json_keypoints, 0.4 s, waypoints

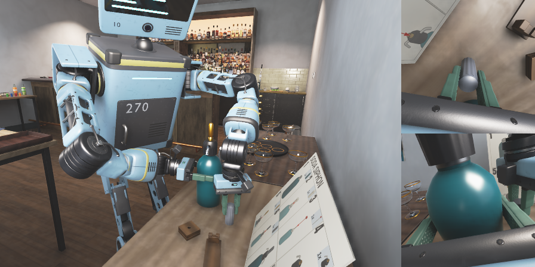R 383 99 125, 75 66 -7, 66 -75 0, 93. L 515 61 50, -1 0 -100, -55 -83 0, 27. Base. Camera 917 -438 480, -72 64 -26, 66 75 2
{"right": {"points": [292.3, 20.4, 133.9, 345.3, 141.8, 125.5, 419.8, 56.3, 124.9]}, "left": {"points": [516.8, 60.3, 169.8, 502.4, 41.1, 49.9, 528.5, 80.4, 49.7]}, "base": [0.0, 0.0, 0.000]}

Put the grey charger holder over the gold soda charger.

{"right": {"points": [292.5, 19.3, 133.7, 348.7, 137.1, 125.4, 416.9, 58.7, 125.0]}, "left": {"points": [509.6, 63.1, 321.1, 507.0, 52.8, 201.1, 509.7, 73.9, 201.1]}}
